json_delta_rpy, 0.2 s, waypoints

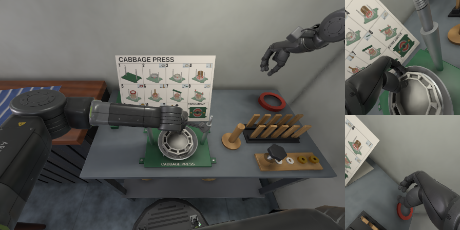R 499 -455 257, 0 0 -100, 100 5 0, 15, tips 14 32 124, 23 62 126, 7 61 125, -10 40 66, -21 40 59. L 417 -107 47, -3 1 -100, -89 45 3, 14, tips 15 -33 124, 24 -62 125, 6 -62 125, -10 -42 56, -22 -42 51. Base. Head -9 49. Camera 90 -16 574, 61 -10 -78, -16 -99 0

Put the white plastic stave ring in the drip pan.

{"right": {"position": {"x": 0.1, "y": -0.1, "z": 0.0}, "thumb": {"thumb_x": 0.0, "thumb_y": -0.4, "thumb_z": -0.8}, "index": {"index_x": 0.0, "index_y": 0.1, "index_z": 0.0}, "middle": {"middle_x": 0.0, "middle_y": 0.4, "middle_z": -0.2}, "ring": {"ring_x": -0.1, "ring_y": 0.2, "ring_z": 0.1}, "little": {"little_x": 0.3, "little_y": 0.0, "little_z": 0.0}}, "left": {"position": {"x": -0.3, "y": -1.7, "z": -0.1}, "grip": 0.00, "thumb": {"thumb_x": 3.0, "thumb_y": -28.7, "thumb_z": -12.2}, "index": {"index_x": -2.2, "index_y": 14.7, "index_z": -5.2}, "middle": {"middle_x": -1.3, "middle_y": 14.7, "middle_z": -6.9}, "ring": {"ring_x": -0.1, "ring_y": -0.2, "ring_z": -0.3}, "little": {"little_x": 0.5, "little_y": 0.4, "little_z": 0.3}}, "base": {"forward": -0.2, "left": 0.2, "turn_left": 0.0}}
